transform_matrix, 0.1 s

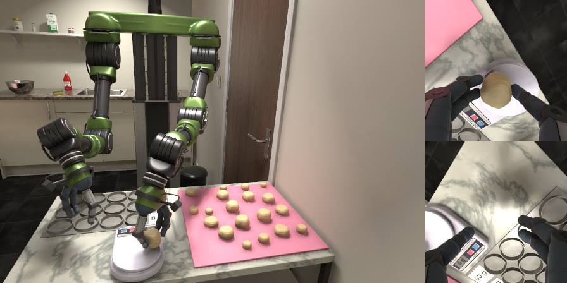R 650 -235 111, 8 0 -100, -70 -71 -6, 66, tips 0 -42 145, 12 41 146, -12 41 147. L 750 -40 90, -1 0 -100, 76 -65 -1, 40, tips 0 29 146, 12 -28 147, -12 -29 146. Base. Camera 1361 -34 563, -92 22 -32, 22 97 4
right matrix: 0.711 -0.699 0.076 0.650 -0.701 -0.713 0.003 -0.235 0.052 -0.056 -0.997 0.111; gripper: 0.066; thumb: 0.000 -0.042 0.145; index: 0.012 0.041 0.146; middle: -0.012 0.041 0.147
left matrix: 0.652 0.758 -0.008 0.750 0.758 -0.652 0.004 -0.040 -0.002 -0.009 -1.000 0.090; gripper: 0.040; thumb: 0.000 0.029 0.146; index: 0.012 -0.028 0.147; middle: -0.012 -0.029 0.146
base: 0.000 0.000 0.000

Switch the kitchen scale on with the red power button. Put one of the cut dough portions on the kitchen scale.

right matrix: 0.706 -0.708 0.004 0.645 -0.708 -0.706 0.000 -0.280 0.002 -0.003 -1.000 0.111; middle: -0.012 0.041 0.146
left matrix: 0.647 0.762 -0.006 0.755 0.762 -0.647 0.001 -0.083 -0.003 -0.005 -1.000 0.078; gripper: 0.038; thumb: 0.000 0.028 0.145; index: 0.012 -0.027 0.147; middle: -0.012 -0.028 0.147
